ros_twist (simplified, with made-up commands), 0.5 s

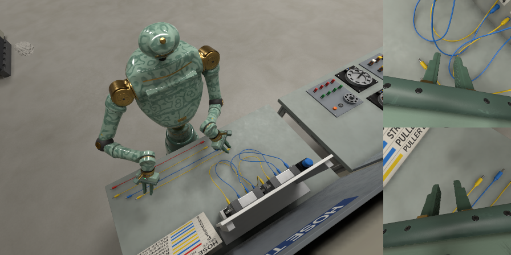R 425 -352 145, 47 -39 -79, -63 -77 1, 26. L 424 158 143, 49 38 -79, 61 -79 0, 26. Base. Camera 722 -169 1132, -47 18 -86, 46 88 -6

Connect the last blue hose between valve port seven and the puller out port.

right_twist: {linear: {x: 0.000, y: 0.000, z: 0.000}, angular: {x: 0.00, y: 0.00, z: 0.00}}
right_gripper: {position: 0.026}
left_twist: {linear: {x: 0.000, y: 0.000, z: 0.000}, angular: {x: 0.00, y: 0.00, z: 0.00}}
left_gripper: {position: 0.026}
cmd_vel: {linear: {x: -0.127, y: -0.115}, angular: {z: -0.004}}
